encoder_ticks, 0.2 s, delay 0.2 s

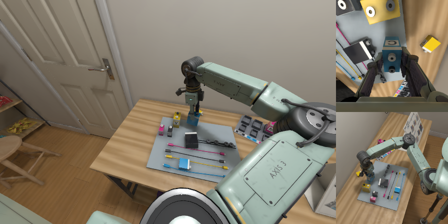R joints 46 108 -82 106 -74 102 -23, 684 38 109, -2 -17 -98, 99 -11 0, 35. Torso joints 589. Base. Head 19 43. Camera 234 27 524, 69 24 -68, 33 -95 0
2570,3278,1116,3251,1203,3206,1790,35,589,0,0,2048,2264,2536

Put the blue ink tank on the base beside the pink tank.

2660,3262,1143,3217,1146,3217,1486,27,589,0,0,2048,2264,2536
